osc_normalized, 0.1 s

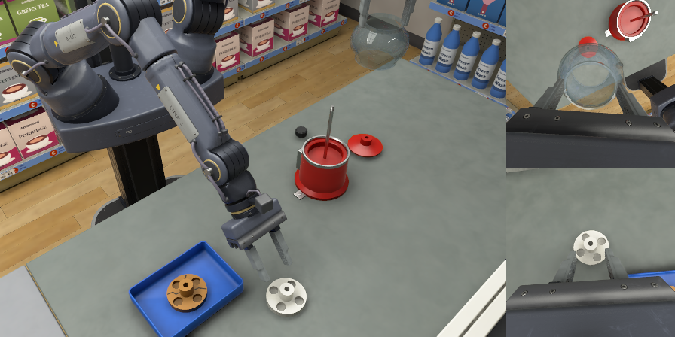R 709 10 869, 64 8 -77, 13 -99 0, 46. L 468 452 1153, 0 0 -100, -44 -90 0, 84. Base. Camera 1087 -282 1590, -61 39 -70, 54 84 0

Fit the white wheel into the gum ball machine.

[0.031, 0.003, -0.038, 0.000, 0.000, 0.000, 0.16, 0.000, 0.000, 0.000, 0.000, 0.000, 0.000, -0.46, 0.000, 0.000, 0.000]
